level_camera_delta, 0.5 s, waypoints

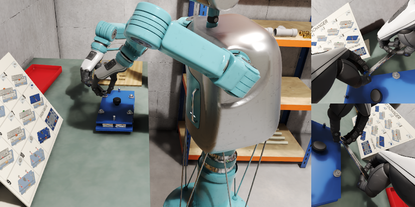R -225 546 1100, 0 100 -1, -60 0 -80, 0, tips 18 39 106, 19 51 108, 7 44 67. L -161 518 1007, -10 98 19, 90 1 44, 15, tips 15 -31 124, 24 -61 125, 7 -61 125. Base. Camera 635, 2 49 87, 100 -5 0

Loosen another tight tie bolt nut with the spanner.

R540497538500542500501t500502499i500499498m500500500 L502497521500544499498t500498500i499501500m500501500 B500500500
